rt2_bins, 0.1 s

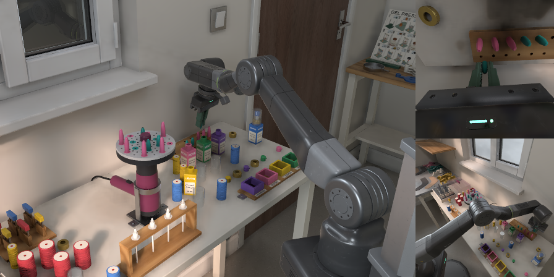R 842 167 64, 17 13 -98, -60 80 0, 11. Base. Camera -715 583 831, 85 -24 -46, -26 -96 2

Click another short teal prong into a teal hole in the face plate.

0 115 138 138 128 128 131 255 128 128 128
